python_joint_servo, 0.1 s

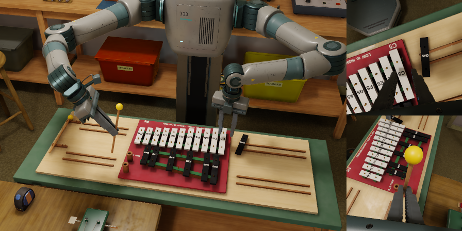R joints 89 40 -81 71 -63 85 110, 702 -211 1018, -10 54 -84, 98 19 0, 6. L joints 95 42 -102 122 88 -80 -111, 509 176 910, 0 -1 -100, 19 98 -1, 35. Torso joints 688. Base. Camera 1650 160 1909, -76 -13 -64, -18 98 1
right.servo_j([1.545, 0.700, -1.416, 1.239, -1.095, 1.490, 1.922])
right.gripper.move(0.006)
left.servo_j([1.653, 0.725, -1.773, 2.121, 1.541, -1.402, -1.942])
left.gripper.move(0.035)
torso.move(0.688)
base.move(0.000, 0.000, 0.000)

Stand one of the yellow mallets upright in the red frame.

right.servo_j([1.468, 0.718, -1.358, 1.258, -1.029, 1.314, 2.026])
right.gripper.move(0.000)
left.servo_j([1.647, 0.856, -1.786, 2.153, 1.524, -1.401, -2.074])
torso.move(0.689)
